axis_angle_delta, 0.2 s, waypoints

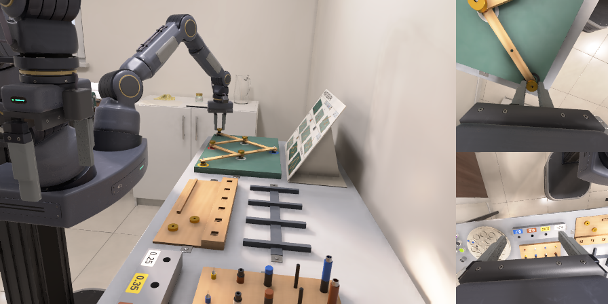R 268 -419 256, 0 0 -100, 0 100 0, 110. L 309 662 60, 0 0 -100, -95 -31 0, 23. Base. Camera 543 -799 430, -12 94 -31, 99 14 4

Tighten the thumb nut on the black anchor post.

right position: 0.0 0.0 0.0; rotation: 0.51 -0.86 -0.03 0.1
left position: -0.1 0.0 0.0; rotation: 0.00 0.00 -1.00 48.9; gripper: 0.1
base: 0.0 0.0 0.0
